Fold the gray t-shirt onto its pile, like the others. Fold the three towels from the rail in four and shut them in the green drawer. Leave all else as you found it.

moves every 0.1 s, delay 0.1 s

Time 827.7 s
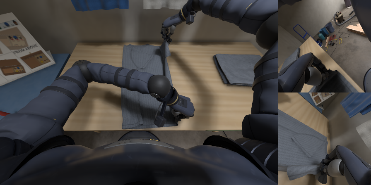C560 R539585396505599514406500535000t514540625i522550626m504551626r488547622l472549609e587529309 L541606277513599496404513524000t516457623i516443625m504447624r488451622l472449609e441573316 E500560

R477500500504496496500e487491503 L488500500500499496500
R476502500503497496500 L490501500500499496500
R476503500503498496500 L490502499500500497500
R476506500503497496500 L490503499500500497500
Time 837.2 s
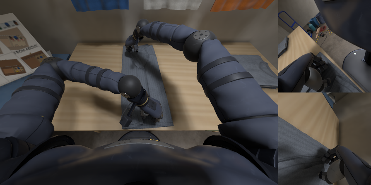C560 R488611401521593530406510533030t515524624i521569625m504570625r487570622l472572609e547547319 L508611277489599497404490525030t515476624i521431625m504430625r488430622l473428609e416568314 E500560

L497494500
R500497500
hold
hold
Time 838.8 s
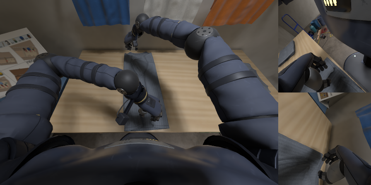C560 R487606401521593530406510533030t515524624i521569625m504570625r487570622l472572609e547546319 L507606277489599497404490525030t515476624i521431625m504430625r488430622l473428609e415565314 E500560

R500483500e499483500 L500484500e499482499
R500491500e499488500 L500491500e499488499
hold
hold
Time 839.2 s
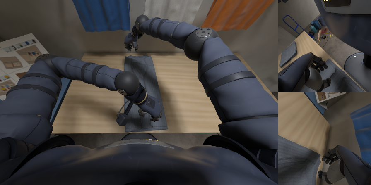C560 R487608401521593530406510533030t515524624i521569625m504570625r487570622l472572609e547546319 L507608278489599497404490525030t515476624i521431625m504430625r488430622l473428609e415565314 E500560

hold
hold
hold
R507499493499499501500t500498500i500502500m500502500r500502500l501502500 L499502500500500499500t500502500i500498500m500498500r500498500l500498500
R514499486498498501500 L498504501
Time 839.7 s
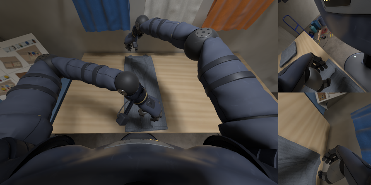C560 R487607401521593530406510533030t515524624i521569625m504570625r487570622l472572609e547546319 L507608277489599497404490525030t515476624i521431625m504430625r488430622l473428609e415565314 E500560

R519500483498497501500 L497506501
R520501480498497501500 L496507501500500499500
R520500479497497501500 L496507501
R519501478497497502500 L495507501500500499500
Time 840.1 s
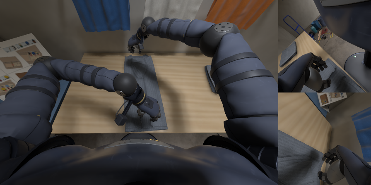C560 R494608394518594529405510529034t515523624i521571625m504572625r487572622l473574609e560542318 L505610278491599496403492525034t515477624i521429625m504428625r488428622l473426609e412567313 E500560

R520501477497497502500 L495507502
R521501476497497501500 L495508502500500499500
R522502474496497501500 L495508501501500499500
R522503473496496502500 L494508500500500499500
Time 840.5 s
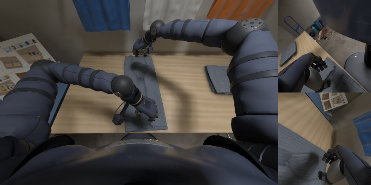C560 R502608384515595526403508524034t515522624i521571625m504572625r487572622l473574609e575539315 L504614279492600496403493525034t515477624i521429625m504428625r488428622l473426609e408569311 E500560

R521503473497496502500 L495508501500500498500
R521503472497496502500 L495509501
R521504471496496502500 L494509500500500499500
R521505470496496502500 L493509501500500499500
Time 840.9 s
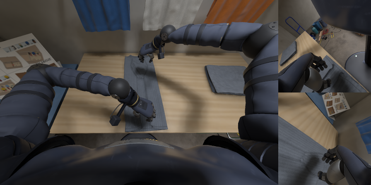C560 R511610371511597523402506518034t515522624i521571625m504572625r487572622l473574609e589539310 L501617279494600497403495525034t515477624i521429625m504428625r488428622l473426609e404571308 E500560

R520505468496496501500 L493509501500500498500
R519505468496496501500 L493509500
R517505468496496502500 L493509500500500499500
R516506467495495502500 L493509500500500499500
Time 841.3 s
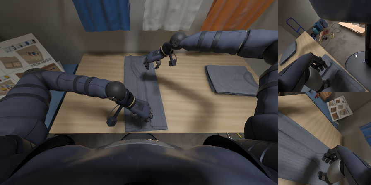C560 R520612358507598518401505512034t515522624i521571625m504572625r487572622l473574609e601540303 L499621279496600497403497525034t515477624i521429625m504428625r488428622l473426609e399573305 E500560

R515506466495495502500 L494509500500499498500
R514507466496496502500 L493509500
R511507466496496502500e518503483 L493508500500500499500
R509507466496495502500e516502484 L493508500500500498500
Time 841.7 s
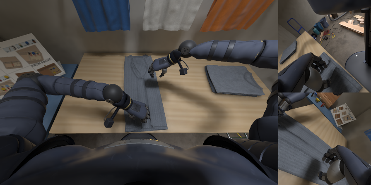C560 R526614343502599513400502505034t515522624i521571625m504572625r487572622l473574609e611542295 L496625280499600497403499524034t515477624i521429625m504428625r488428622l473426609e395575301 E500560

R507507466496495501500 L493509500
R506508465497496500500 L493509500
R505509465497496500500 L493508499
R505510466497495500500 L493507498
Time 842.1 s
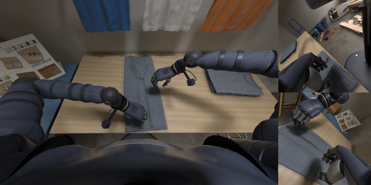C560 R529618327500600508400500498034t515522624i521571625m504572625r487572622l473574609e617544288 L493630280500600497403501524034t515477624i521429625m504428625r488428622l473426609e391577297 E500560

R505511467497495500500 L493507497
R504511467498496500500 L493507497
R504512467498496500500 L493507497
R504513468497496500500 L494506497
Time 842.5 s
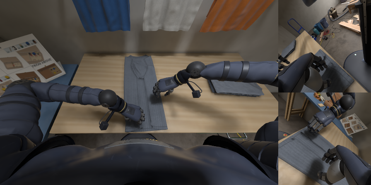C560 R531623312499600505400500491034t515522624i521571625m504572625r487572622l473574609e621546282 L490633279500600497403501524034t515477624i521429625m504428625r488428622l473426609e388578294 E500560

R503513469498496500500 L494506497
R503513470498496499500e505504494 L494506497
R502513471498496500500e503503495 L494506496
R502513473498496500500e503505495 L494505496
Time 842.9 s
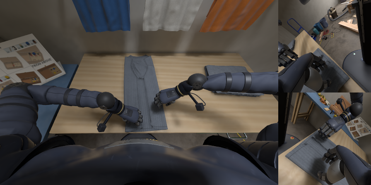C560 R533629298500600501401500485034t515522624i521571625m504572625r487572622l473574609e624549278 L487636277500600497403501524034t515477624i521429625m504428625r488428622l473426609e385578291 E500560

R502512473498497500500e503512492 L494505496
R501512474498497500500e504513492 L495505496
R501512475498497500500e504511493 L496504496
R501511477499497500500 L495504497
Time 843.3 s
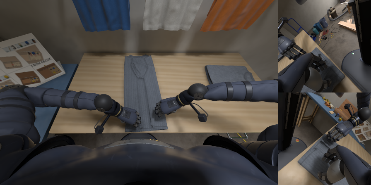C560 R533634287500600499402499480034t515522624i521571625m504572625r487572622l473574609e626552275 L484637276500600497403501524034t515477624i521429625m504428625r488428622l473426609e383578289 E500560

R500510479499497500500 L495504497
R500509481498498500500e502511494 L496503497
R500506488e501511494
hold
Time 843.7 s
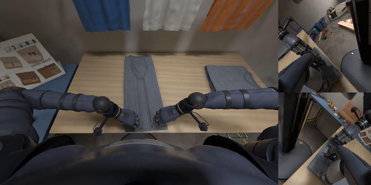C560 R534638277500600496403499476034t515522624i521571625m504572625r487572622l473574609e627557273 L483639274500600497403501524034t515477624i521429625m504428625r488428622l473426609e381578287 E500560

L500500500
hold
R500500500
R499503499 L500503499
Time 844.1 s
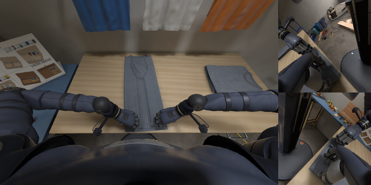C560 R534639276500600496403499476034t515522624i521571625m504572625r487572622l473574609e627558272 L482639274500600497403501524034t515477624i521429625m504428625r488428622l473426609e381578287 E500560

R498506499 L501505498
R498508500 L502507497
R497508500501500499500 L502508498
R497508499 L502508497500501500500
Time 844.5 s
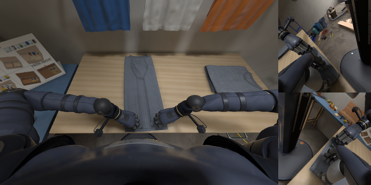C560 R533642276500600496403499476034t515522624i521571625m504572625r487572622l473574609e626559273 L483642273500600497403501524034t515477624i521429625m504428625r488428622l473426609e382580286 E500560

R498507499 L502506497
L501503499
L500501500
hold
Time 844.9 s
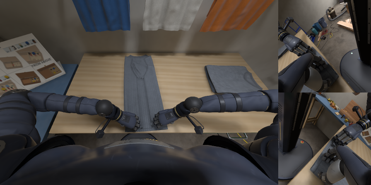C560 R532644276501600497403500476034t515522624i521571625m504572625r487572622l473574609e625561275 L483644273500600497403501525034t515477624i521429625m504428625r488428622l473426609e383582286 E500560

hold
R500501499 L500501500
R500502499 L500502500
R500503500 L500503499
R500503500 L500503499
R500503500 L500503500
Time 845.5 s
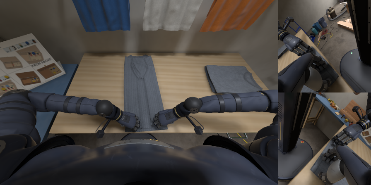C560 R532645276501600497403500476034t515522624i521571625m504572625r487572622l473574609e625561275 L483645273500600497403501525034t515477624i521429625m504428625r488428622l473426609e383582286 E500560

R500503500 L500503500
R500503500 L500503500
L500503500
R500502500 Li499499500
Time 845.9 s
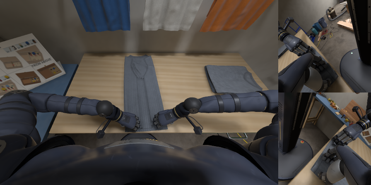C560 R532646276500600497403500476034t515522624i521571625m504571625r487572622l473574609e625562276 L484646273501600497403501525033t515477624i521430625m504429625r488428622l473426609e383582286 E500560

R500503500m501500500 L499503500
Ri500501501 Lm500499501
Lt501500501i500498501
Rt499500500m500501501
hold
Ri500502500m500502501 Li500497500
Rt500505500i500495500m500496501r500495500l500495500 Lt500494499i500505500m500504500r500505500l500505500
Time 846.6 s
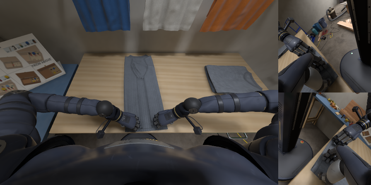C560 R532646276500600497403499476033t515522624i521570626m504570625r487572622l473574609e624562276 L484646273501600497403502525033t515477625i521430625m504429625r488428622l473426609e383582286 E500560

Lm500505500
Rt500505500i500495500m500496500r500495500l500495500 Lt500494499r500505500l500505500
Rt500505500i500494500m500495500r500494500l500495500 Lt500496500i500506500m500505500r500505500l500505500
Rt500505500i500494500m500495500r500495500l500495500 Li500506500m500505500r500505500l500505500
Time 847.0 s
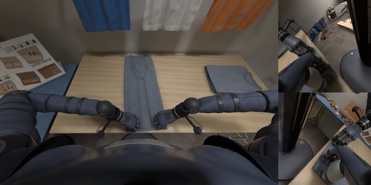C560 R532646276500600497403499476025t515526624i521566626m504567625r487567622l473569609e624562276 L484646273501600497403502525024t515472624i521433626m504433625r488434622l473431609e383582286 E500560

Ri500494500r500494500 Lt500497500i500506500m500505500r500505500
Rt500505500i500493499m500495500r500494500l500495500 Lt500496500i500507499m500505500r500505500l500504500
Rt501505500i500492499m500495500r500494500l500495500 Lt500496500i500507499m500505500r500505500l500504500
Rt501506500i500492499m500495500r500494500 Lt500495500i500507499m500505500r500505500l500504500
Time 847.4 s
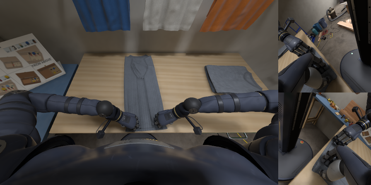C560 R532646276500600497403499476016t514530625i521561626m504562625r487559622l473563609e624562276 L484646273501600497403502525017t515470624i521438626m504438626r488440622l472437609e383583286 E500560

Rt500506500i500494500m500495500r500494500l500495500 Lt500495500i500506500m500506500r500505500l500504500
Rt500507500i500494500m500495500r500494500l500495500 Lt500494500i500506500m500506500r500505500l500504500
Rt500507499i500493499m500495499r500494500l500495500 Lt500494500i500507500m500506500r500506500l500504500
Rt500504499i500492498m500494499r500494499l500495500 Lt500493499i500508499m500507499r500506500l500505500
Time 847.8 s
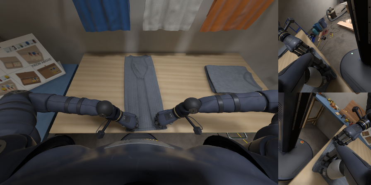C560 R532646276500600497403499476008t515534626i522555627m504558626r487552622l472557609e624562276 L484646273501600497403502525009t515467625i521443627m504442626r487446622l472442609e383583286 E500560

Ri499497499m500494500l500495500 Lt500491499i500503499m500501499r500506500l500505500
R502503500m500495500l500495500 Lt501484495i499511496m500505498l500507500
Rm500494500l500496500 L498504501t503472489i498517493m501508496r500503499
Rt501505499i500497499m500498499 Lt505464482i498523490m501511495
